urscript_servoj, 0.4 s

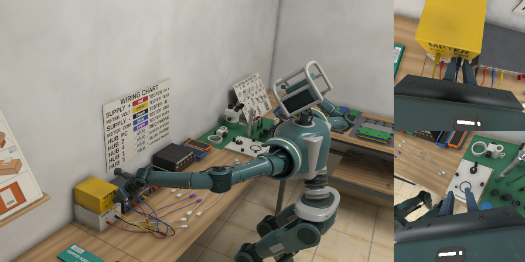R joints 116 119 -82 130 -64 82 -20, 292 -390 259, 54 39 -74, 59 -81 -1, 26. L joints 98 71 -109 55 -65 43 -26, 584 624 127, 66 0 -75, -1 -100 -1, 17. Torso joints 296. Base. Camera -373 1605 1087, 46 -78 -43, -85 -53 4
servoj([2.0179, 2.0835, -1.4299, 2.2682, -1.1116, 1.4337, -0.3441]) # right
rq_move(195) # right
servoj([1.7053, 1.2410, -1.8960, 0.9544, -1.1278, 0.7548, -0.4600]) # left
rq_move(216) # left
set_torso([0.296])
set_base([0.000, 0.000, 0.0000])

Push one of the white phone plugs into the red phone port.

servoj([2.0180, 2.0847, -1.4302, 2.2688, -1.1116, 1.4335, -0.3450]) # right
servoj([1.7226, 1.2520, -1.8963, 0.9650, -1.1404, 0.7720, -0.4538]) # left
rq_move(210) # left
set_base([0.000, 0.000, -0.0004])
